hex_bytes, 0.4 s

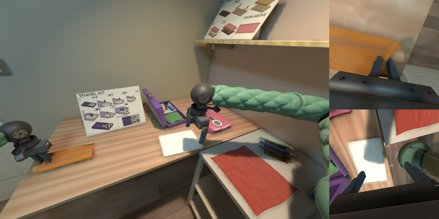R 148 392 401, 0 100 0, 34 0 -94, 110. L -615 530 335, 1 100 0, -94 1 -34, 19. Base. Camera 544, 0 54 84, 100 0 0

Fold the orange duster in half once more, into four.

8008008008008008000017FC78580081A7F5804E9F800800800
